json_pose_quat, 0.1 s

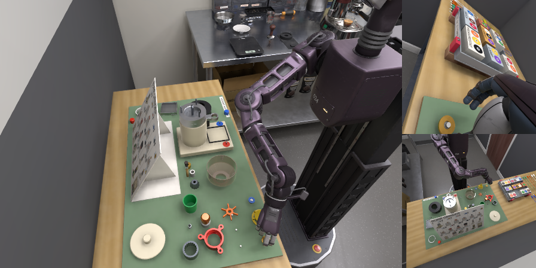R 348 274 880, 0 0 -100, 50 87 0, 43, tips 13 12 104, 20 67 105, 5 67 105, -9 34 56, -18 33 50. Base. Camera 595 539 1665, -10 -68 -73, -99 17 -2
{"arm": {"position": [0.348, 0.274, 0.880], "rotation": [0.002, 0.257, 0.967, -0.001], "gripper": 0.043, "thumb": [0.013, 0.012, 0.104], "index": [0.020, 0.067, 0.105], "middle": [0.005, 0.067, 0.105], "ring": [-0.009, 0.034, 0.056], "little": [-0.018, 0.033, 0.050]}, "base": [0.000, 0.000, 0.000]}

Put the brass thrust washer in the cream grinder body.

{"arm": {"position": [0.349, 0.275, 0.868], "middle": [0.005, 0.066, 0.105], "little": [-0.018, 0.033, 0.049]}}
